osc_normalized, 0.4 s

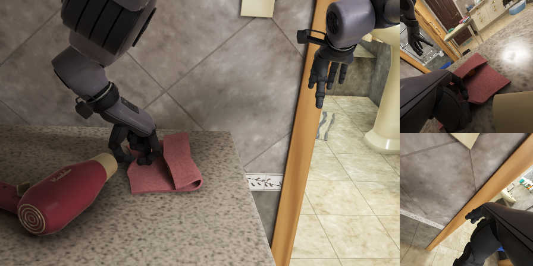R 621 58 107, 0 0 -100, 100 0 0, 96, tips 15 -12 123, 26 105 124, 5 106 125, -16 106 122, -40 102 103. L 371 411 3, 0 0 -100, -33 94 0, 0, tips 16 -40 106, 22 -57 108, 5 -45 63, -12 -43 56, -28 -40 51. Camera -462 206 506, 89 9 -44, 14 -99 8

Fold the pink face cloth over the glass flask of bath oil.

[0.000, 0.000, 0.000, 0.000, 0.000, 0.000, -1.00, 0.000, 0.000, 0.000, 0.000, 0.000, 0.000, 0.000, 0.000, 0.000, 0.000, 0.000, 0.000, 0.000, 0.000, 0.000, 0.020, -0.062, 0.165, 0.314, 0.103, 0.003, 0.99, 0.004, 0.001, 0.009, 0.000, 0.000, 0.000, 0.000, 0.000, 0.000, 0.000, 0.000, 0.000, 0.000, 0.000, 0.000]
